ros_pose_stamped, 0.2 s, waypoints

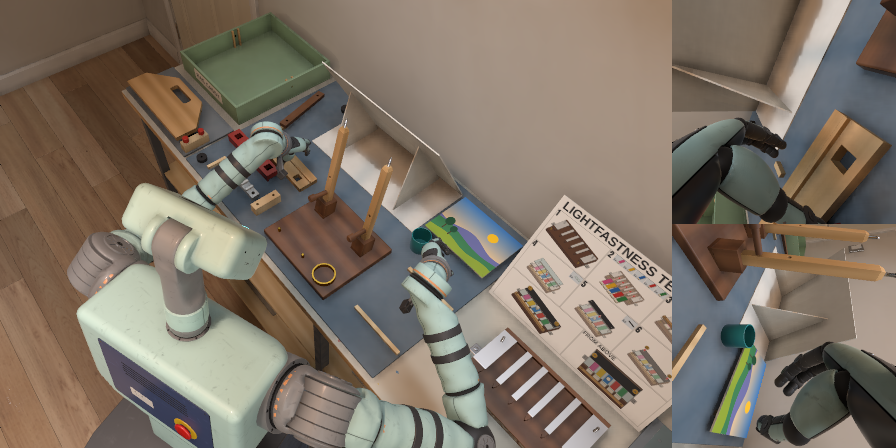R 523 -267 163, 51 -39 -77, 70 71 11, 33, tips 13 17 104, 18 62 106, 3 62 105. L 667 242 63, 12 31 -94, -94 34 0, 78, tips 13 6 104, 18 -84 105, 3 -84 106. Base. Camera -150 -394 1192, 50 30 -81, 53 -85 1
right_pose: {position: {x: 0.5229, y: -0.2674, z: 0.1631}, orientation: {x: 0.375, y: 0.862, z: -0.080, w: 0.333}}
right_gripper: {position: 0.0328}
right_thumb: {thumb_x: 0.0125, thumb_y: 0.0168, thumb_z: 0.1042}
right_index: {index_x: 0.0175, index_y: 0.0622, index_z: 0.1056}
right_middle: {middle_x: 0.0032, middle_y: 0.0622, middle_z: 0.1052}
left_pose: {position: {x: 0.6668, y: 0.2421, z: 0.0630}, orientation: {x: -0.566, y: 0.807, z: 0.096, w: 0.139}}
left_gripper: {position: 0.0777}
left_thumb: {thumb_x: 0.0131, thumb_y: 0.0060, thumb_z: 0.1044}
left_index: {index_x: 0.0183, index_y: -0.0842, index_z: 0.1054}
left_middle: {middle_x: 0.0034, middle_y: -0.0844, middle_z: 0.1055}
base: {forward: 0.0000, left: 0.0000, turn_left: 0.000}

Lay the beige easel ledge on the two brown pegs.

right_pose: {position: {x: 0.5231, y: -0.2673, z: 0.1630}, orientation: {x: 0.375, y: 0.861, z: -0.080, w: 0.333}}
right_gripper: {position: 0.0327}
right_thumb: {thumb_x: 0.0126, thumb_y: 0.0159, thumb_z: 0.1046}
right_index: {index_x: 0.0176, index_y: 0.0627, index_z: 0.1058}
right_middle: {middle_x: 0.0032, middle_y: 0.0620, middle_z: 0.1051}
left_pose: {position: {x: 0.6668, y: 0.2426, z: 0.0418}, orientation: {x: -0.568, y: 0.805, z: 0.102, w: 0.135}}
left_gripper: {position: 0.0775}
left_thumb: {thumb_x: 0.0131, thumb_y: 0.0060, thumb_z: 0.1045}
left_index: {index_x: 0.0182, index_y: -0.0842, index_z: 0.1054}
left_middle: {middle_x: 0.0034, middle_y: -0.0846, middle_z: 0.1055}
base: {forward: 0.0000, left: -0.0001, turn_left: 0.000}
